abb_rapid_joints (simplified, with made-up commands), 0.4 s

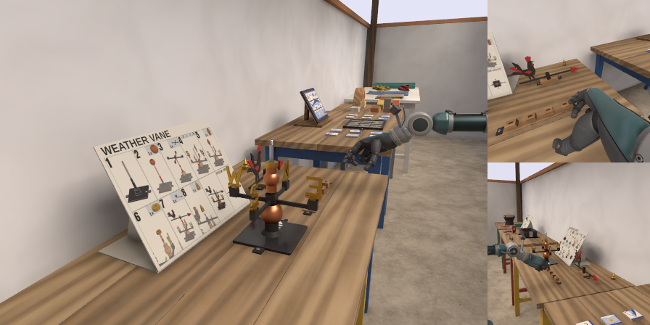R joints 59 67 -64 93 81 -34 53, 637 -256 103, 18 65 -74, 96 -28 0, 62, tips 18 3 124, 19 97 126, 4 63 115, -10 40 66, -21 39 59. Torso joints 606. Base. Camera 121 753 429, 69 -66 -28, -70 -72 -2
MoveAbsJ [59.4,66.6,-64.4,92.6,81.0,-34.1,52.7], v10, fine, tool0;
g_MoveTo 61.9;
Set_thumb [17.8,3.2,124.0];
Set_index [18.5,97.0,125.9];
Set_middle [4.5,63.2,115.5];
Set_ring [-9.6,40.5,66.0];
Set_little [-21.4,38.9,59.4];
Set_torso [605.9];
Set_base [0.0,0.0,0.0];

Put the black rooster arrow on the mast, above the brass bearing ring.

g_MoveTo 95.6;
Set_thumb [15.2,-12.1,122.7];
Set_index [23.7,106.1,124.5];
Set_middle [6.6,106.1,125.1];
Set_ring [-9.6,40.6,65.6];
Set_little [-20.5,38.9,58.8];
Set_base [0.1,-0.1,0.0];
